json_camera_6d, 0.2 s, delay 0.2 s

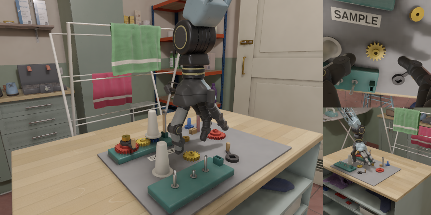R 88 92 573, 3 96 26, 73 -20 65, 84, tips 0 -55 176, 30 125 157, 0 52 178, -30 125 157. Camera 1163, -3 -97 -26
{"arm": {"position": [0.088, 0.092, 0.573], "rotation": [-0.678, -0.176, 0.713, 0.734, -0.198, 0.649], "gripper": 0.084, "thumb": [0.000, -0.055, 0.176], "index": [0.030, 0.125, 0.157], "middle": [0.000, 0.052, 0.178], "ring": [-0.030, 0.125, 0.157]}}

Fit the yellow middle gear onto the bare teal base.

{"arm": {"position": [0.088, 0.102, 0.576], "rotation": [-0.672, -0.175, 0.720, 0.741, -0.185, 0.646], "gripper": 0.053, "thumb": [0.000, -0.038, 0.160], "index": [0.030, 0.125, 0.157], "middle": [0.000, 0.035, 0.162], "ring": [-0.030, 0.125, 0.157]}}
